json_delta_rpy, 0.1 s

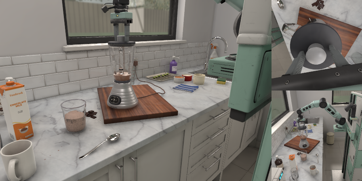R 794 -58 379, 1 0 -100, 100 8 0, 65. Camera 23 506 422, 72 -62 -31, -65 -76 0

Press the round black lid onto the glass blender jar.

{"arm": {"position": {"x": 0.7, "y": 0.5, "z": 2.7}, "grip": 0.71}}
